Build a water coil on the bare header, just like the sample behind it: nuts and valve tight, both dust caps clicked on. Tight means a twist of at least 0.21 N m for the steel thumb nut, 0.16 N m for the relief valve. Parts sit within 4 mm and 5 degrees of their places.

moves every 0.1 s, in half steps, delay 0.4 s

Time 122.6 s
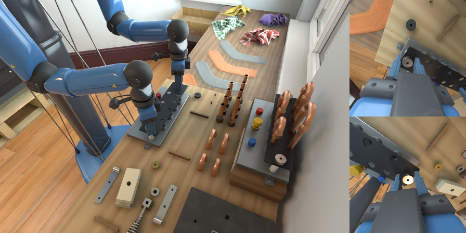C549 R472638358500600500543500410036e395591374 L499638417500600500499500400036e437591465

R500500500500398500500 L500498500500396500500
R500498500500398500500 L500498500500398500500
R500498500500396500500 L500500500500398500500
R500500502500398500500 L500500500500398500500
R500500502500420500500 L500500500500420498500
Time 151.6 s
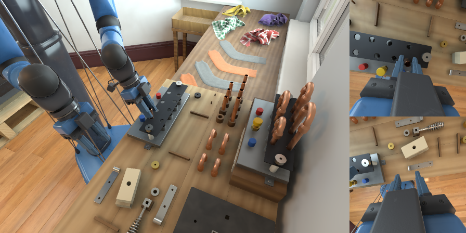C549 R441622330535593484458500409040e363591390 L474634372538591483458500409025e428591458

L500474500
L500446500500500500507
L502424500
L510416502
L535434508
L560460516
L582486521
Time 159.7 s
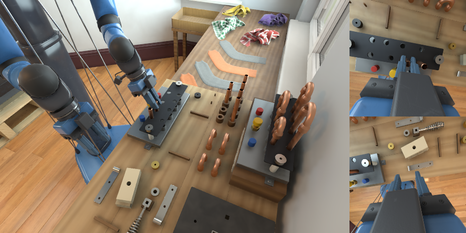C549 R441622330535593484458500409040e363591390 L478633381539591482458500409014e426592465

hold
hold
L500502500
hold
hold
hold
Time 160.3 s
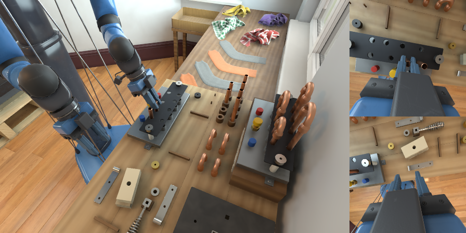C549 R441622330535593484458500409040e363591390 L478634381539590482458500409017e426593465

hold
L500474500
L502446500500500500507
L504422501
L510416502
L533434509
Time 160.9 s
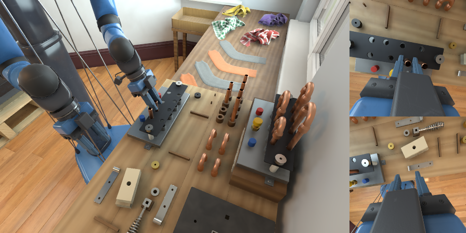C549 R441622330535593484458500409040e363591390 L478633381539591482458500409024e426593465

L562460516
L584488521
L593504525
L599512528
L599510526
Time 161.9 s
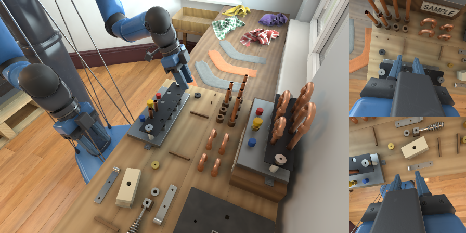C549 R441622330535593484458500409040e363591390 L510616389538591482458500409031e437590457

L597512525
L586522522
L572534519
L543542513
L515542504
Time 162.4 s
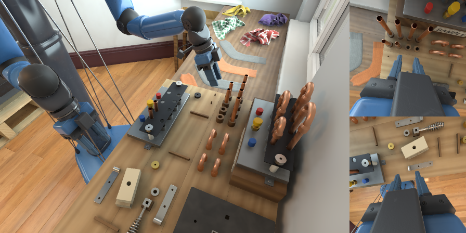C549 R441622330535593484458500409040e363591390 L537619397538591482458500409031e450586454

L502526498
hold
hold
hold
L498518500
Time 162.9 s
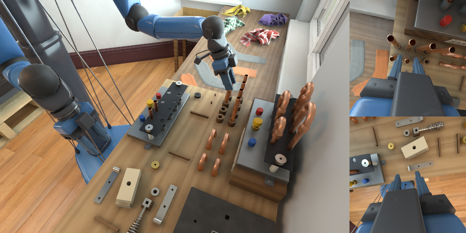C549 R441622330534593484458500409040e363591390 L550629400538591482458500409031e460582453

L498538500500498502500
L498542500
L500534498
L500520500
hold
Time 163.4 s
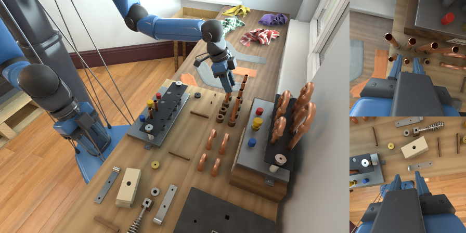C549 R441622330535593484458500409040e363591390 L550632400538591482458500409031e459582453

hold
L500498500500500500468
L500500500
hold
hold
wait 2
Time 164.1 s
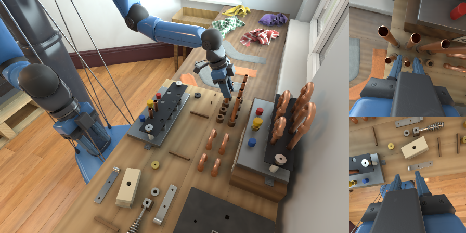C549 R441622330535593484458500409040e363591390 L550638400538591482459500409031e460582452

hold
hold
L500482500
L500466500
L500456500
L498452500
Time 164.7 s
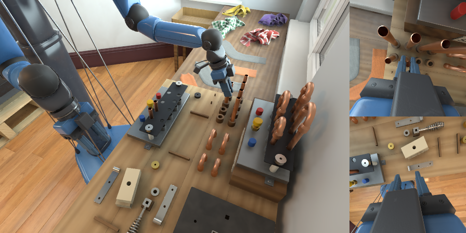C549 R441622330535593484458500409040e363591390 L550638400538591482459500409014e460582452

L494448499
L482450497
L452460494
L422470492
L405478489
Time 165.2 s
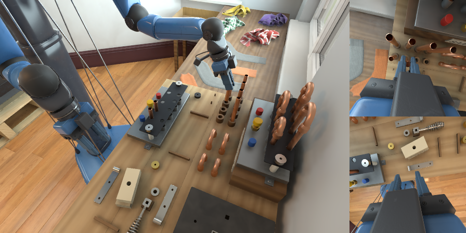C549 R441622330534593484458500409040e363591390 L550628400538591482459500409014e460582452

L396484490
L394488489
L395490487
L395492487
L397492488
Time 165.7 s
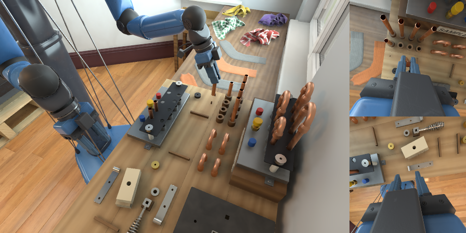C549 R441622330534593484458500409040e363591390 L532619398538591482459500409014e450586455

L397494488
L400496490
L414500491
L431506491
L454516495
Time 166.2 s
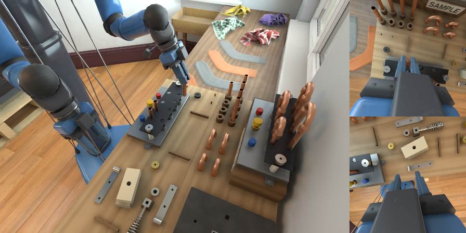C549 R441622330534593484458500409040e363591390 L503616394538591482459500409014e434591462

L476522498
L490518498
L496508499
L500504500
hold
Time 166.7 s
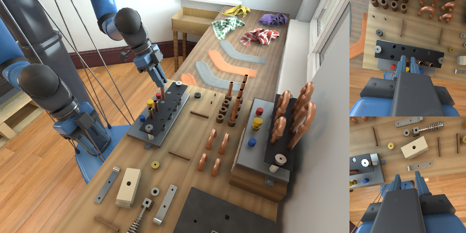C549 R441622330535593484458500409040e363591390 L484618393538591483459500409014e426593468

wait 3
L500502500
L500506500
L500514500
L498524500
L498536500
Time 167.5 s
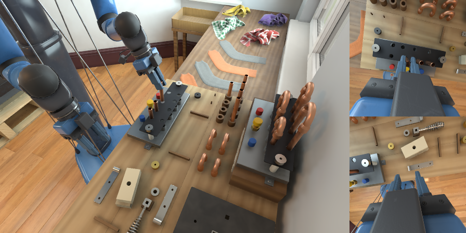C549 R441622330535593484458500409040e363591390 L483620392538591482459500409014e425593469

L500544500
L500546500
L500540500
L500522500
L500506500
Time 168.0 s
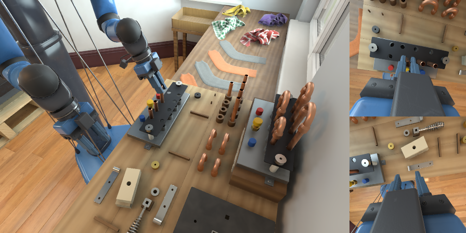C549 R441622330535593484458500409040e363591390 L483626392538591483459500409014e425593471

hold
R500500500
L500502500500500500514
L500502500500500500511
hold
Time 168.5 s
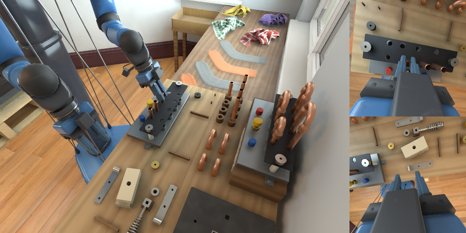C549 R441622330535593484458500409040e363591390 L483633392538591482459500409014e424593472

hold
hold
hold
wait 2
L500474500
L500446500500500500507
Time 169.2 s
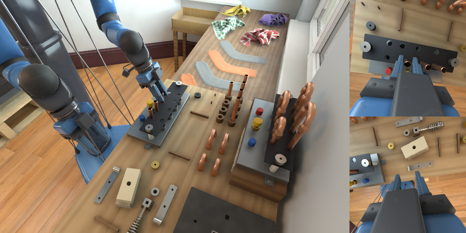C549 R441622330534593484458500409040e363591390 L483634392538591482459500409025e424593472

L502424500
L510416502
L535432508
L560460516
L582488521
L596504523500500500500
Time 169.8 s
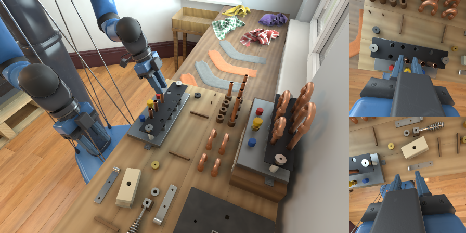C549 R441622330535593484458500409040e363591390 L484621392538591482458500409028e425593470

L598512523
L598512523
L597510525
L597510525
L598510523
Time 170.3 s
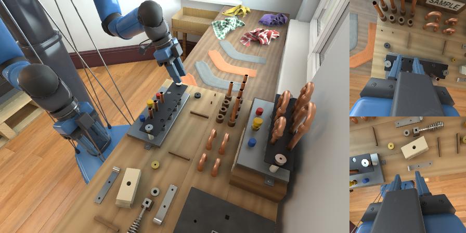C549 R441622330535593484458500409040e363591390 L504615397538591482458499409032e432592464

L600510524
L600512524
L595514525
L586522522
L572534517
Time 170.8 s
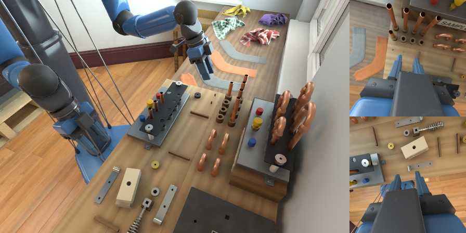C549 R441622330535593484458500409040e363591390 L531618404538591482458499409032e445589459

L543542511
L515540504
L502524500
hold
hold
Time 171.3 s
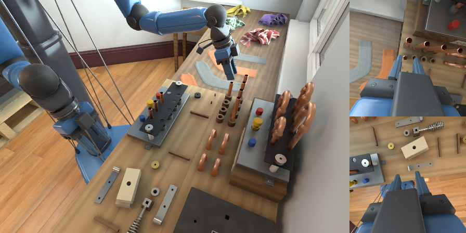C549 R441622330535593484458500409040e363591390 L554625410538591482458499409032e460583456

hold
L500520498
L500540498
L500542500
L500534500500500498500
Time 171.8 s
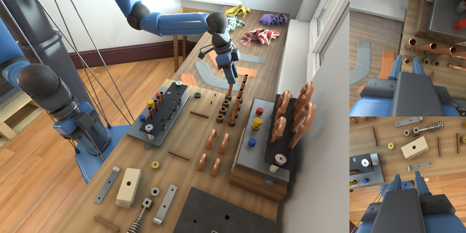C549 R441622330535593484458500409040e363591390 L555629410538591482458500409032e461582456

L500520500
hold
hold
L498498500500500500468
hold
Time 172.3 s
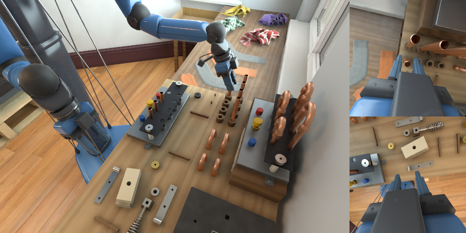C549 R441622330534593484458500409040e363591390 L555638410538591482458500409032e461582456

hold
hold
hold
hold
hold
hold
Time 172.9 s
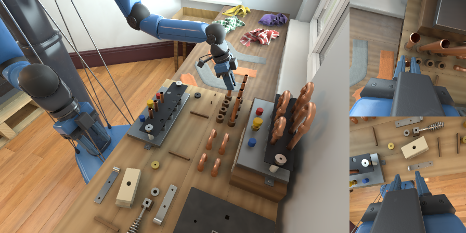C549 R441622330535593484458500409040e363591390 L555638410539591482458500409014e460582456

L502484500
L502466500
L500456500
L498452500
L494450499
L484452498
L456460497
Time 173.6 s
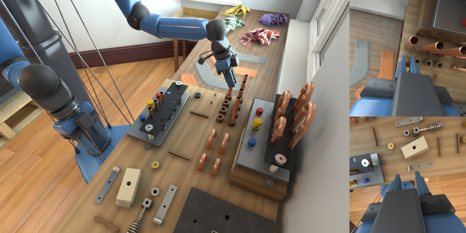C549 R441622330534593484458500409040e363591390 L555634410539591482458500409014e461582456

L426470496
L406478495
L398482494
L396488494
L396492492
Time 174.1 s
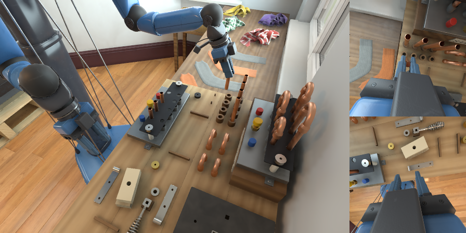C549 R441622330534593484458500409040e363591390 L548622410539590482458500409014e458584457

L396492494
L396492494
L398492494
L402496493
L416500495
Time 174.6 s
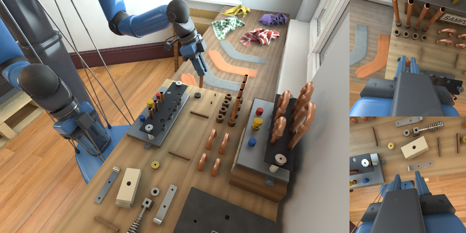C549 R441622330534593484458500409040e363591390 L520617408539590482459500409014e439591463

L432506495
L456516497
L476522498
L490518498
L498510500
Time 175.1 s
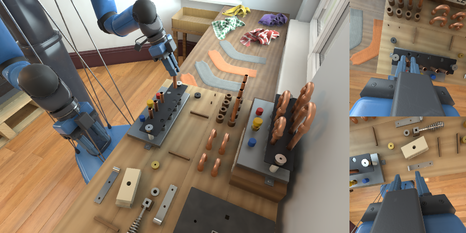C549 R441622330535593484458500409040e363591390 L494616406539590482459500409014e425593472

hold
L500502500
hold
hold
hold
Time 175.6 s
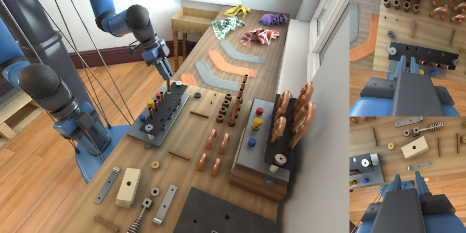C549 R441622330534593484458500409040e363591390 L490620406539591482458500409014e422593476

L500500500
L500504500
L498514500
L498524500
L500536500
L500544500
L500546502
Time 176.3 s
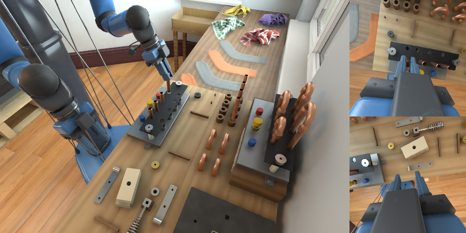C549 R441622330534593484458500409040e363591390 L490621406539591482458500409014e421593477

L500540502
L500522500
hold
hold
L500502500500500500515
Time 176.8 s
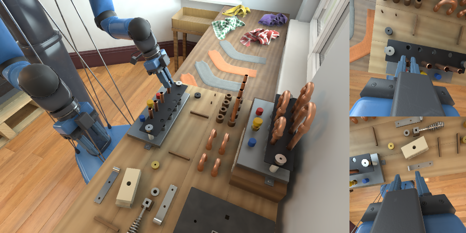C549 R441622330535593484458500409040e363591390 L490631406539591483458500409014e420593479

L500502500500500500511
hold
hold
hold
hold
hold
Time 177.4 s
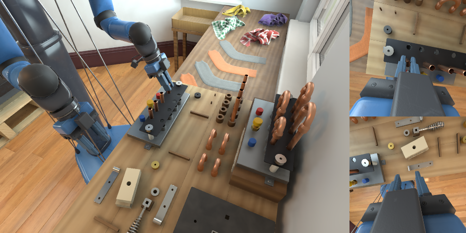C549 R441622330535593484458500409040e363591390 L490634406539590482459500409019e419593479

hold
L500476500
L502450498500500500507
L513432492
L531430483
L557450471
L577474462
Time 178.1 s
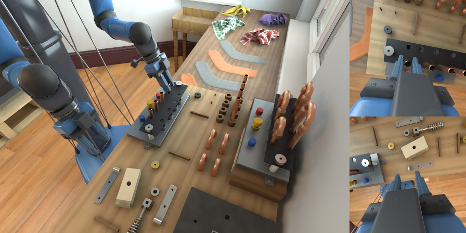C549 R441622330535593484458500409040e363591390 L490632406539590482458500409025e420593479

L588484455
L588488455
L588490455
L588490455
L586488455
